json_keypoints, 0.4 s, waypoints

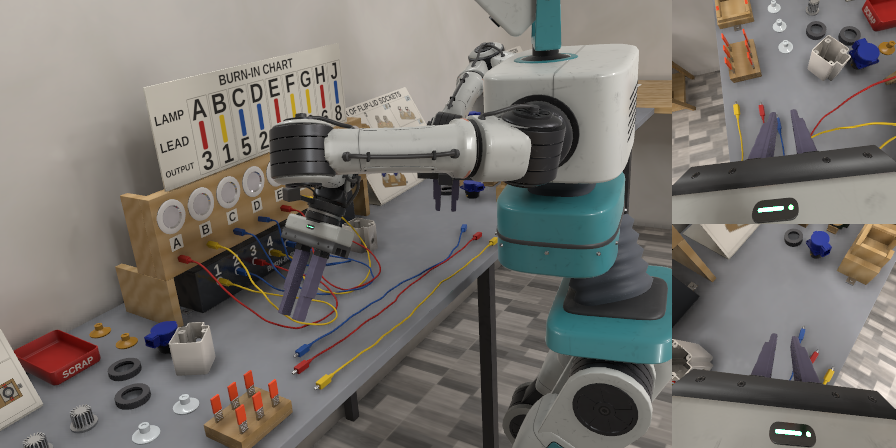R 354 -282 865, 22 -48 -85, -96 -27 -9, 26. L 449 286 859, 18 52 -84, 96 -27 4, 26. Base. Camera -138 1121 1393, 47 -81 -35, -88 -46 -11
{"right": {"points": [328.1, -224.0, 967.0, 375.9, -275.5, 867.1, 332.0, -288.0, 863.1]}, "left": {"points": [427.3, 223.7, 959.5, 470.8, 279.9, 860.2, 426.8, 292.2, 858.4]}, "base": [0.0, 0.0, 0.000]}

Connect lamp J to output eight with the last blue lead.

{"right": {"points": [317.5, -256.6, 929.4, 350.0, -321.7, 831.3, 304.7, -328.0, 831.1]}, "left": {"points": [421.9, 221.7, 928.8, 455.4, 286.4, 830.7, 410.1, 293.4, 830.5]}}
